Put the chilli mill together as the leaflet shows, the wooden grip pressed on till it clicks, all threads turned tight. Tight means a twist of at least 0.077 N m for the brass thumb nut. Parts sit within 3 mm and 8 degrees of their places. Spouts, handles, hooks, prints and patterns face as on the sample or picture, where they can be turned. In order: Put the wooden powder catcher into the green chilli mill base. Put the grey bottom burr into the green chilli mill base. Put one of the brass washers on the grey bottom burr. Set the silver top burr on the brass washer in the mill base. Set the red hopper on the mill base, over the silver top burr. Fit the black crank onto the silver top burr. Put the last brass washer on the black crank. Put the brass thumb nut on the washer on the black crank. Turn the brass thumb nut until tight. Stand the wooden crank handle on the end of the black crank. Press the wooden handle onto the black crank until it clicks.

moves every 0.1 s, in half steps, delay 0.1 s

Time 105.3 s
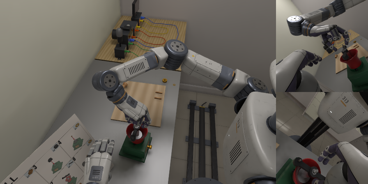C546 R499656362499600493596499473041t515518624i524574625m507575625r490541561l478540556e537617417 L476656323504582557495557418096t515512623i521394624m504394625r487393622l472396602e523666225

Rr500500502l500500502
Rr500500502
Rr500500502
Rt500499500i500502500
Rt500492502i499509502m499492497
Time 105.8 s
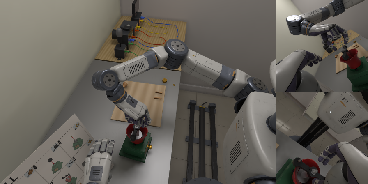C546 R499656362499600493596499473040t515519624i524574625m507574625r490541565l478540558e537616417 L476656323504582557495557418096t515512623i521394624m504394625r487393622l472396602e523666225

Rt499481501i495520501m498478480
Rt500474499i493524499m499471460r500499501l501500501
Rt500477497i494521497m501480456
Ri496512497m501493473
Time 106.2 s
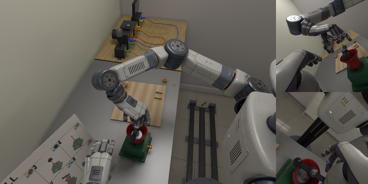C546 R499656362499600493596499473064t515494624i517601625m505544586r490540566l478540559e537616417 L476656323504582557495557418096t515512623i521394624m504394625r487393622l472396602e523666225

Rm501499489l500499501
Rm500500496
Rm500500498
R509500515500504500500t500515501i500488502
